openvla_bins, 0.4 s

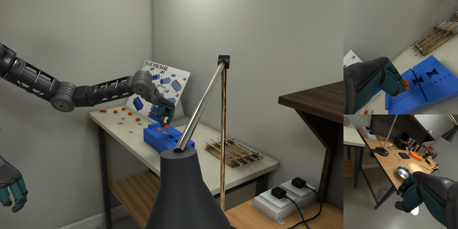R -391 218 767, 2 93 37, 90 14 -41, 18, tips 15 30 124, 23 63 126, 6 63 126, -10 41 66. L -28 38 1305, -5 89 45, -81 22 -54, 0, tips 15 -36 124, 16 -55 126, 7 -45 63, -11 -44 56. Base. Camera 595, 0 -94 -34

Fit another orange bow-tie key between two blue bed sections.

128 128 128 128 128 128 46 128 128 128 128 128 128 128 128 128 128 128 128 147 157 114 128 125 128 0 128 128 128 128 128 128 128 128 128 128 128 128 128 128 128
